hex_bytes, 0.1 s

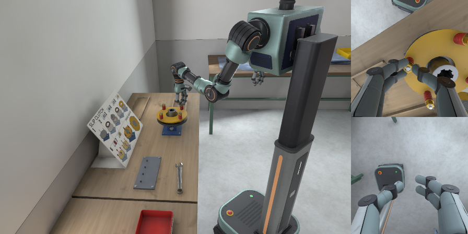R 538 659 1568, 0 100 0, 79 0 61, 22, tips 0 -20 145, 12 19 146, -12 19 147. L 7 698 1378, 4 100 4, -58 6 -81, 6, tips 0 12 145, 12 -10 146, -12 -12 146. Base. Camera 1699, -2 50 87, 100 4 0

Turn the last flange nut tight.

800800800800800800D398008008008008008008008008007ED803801800822AB5FFF800800800800800800800800800800800800
